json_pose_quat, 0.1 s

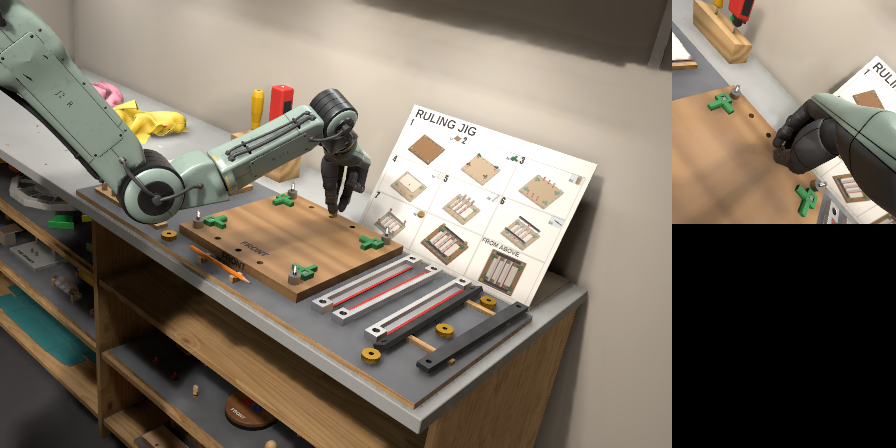R 729 -137 845, 3 2 -100, 96 29 4, 1, tips 19 44 148, 30 63 150, 8 64 149, -13 52 67. Base. Camera -309 -937 1406, 72 55 -42, 64 -76 12
{"arm": {"position": [0.729, -0.137, 0.845], "rotation": [0.006, 0.595, 0.804, 0.019], "gripper": 0.001, "thumb": [0.019, 0.044, 0.148], "index": [0.030, 0.063, 0.150], "middle": [0.008, 0.064, 0.149], "ring": [-0.013, 0.052, 0.067]}, "base": [0.000, 0.000, 0.000]}

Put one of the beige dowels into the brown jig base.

{"arm": {"position": [0.756, -0.161, 0.833], "rotation": [0.014, 0.615, 0.788, 0.019], "gripper": 0.000, "thumb": [0.020, 0.051, 0.145], "index": [0.030, 0.058, 0.148], "middle": [0.008, 0.061, 0.147], "ring": [-0.013, 0.051, 0.068]}}
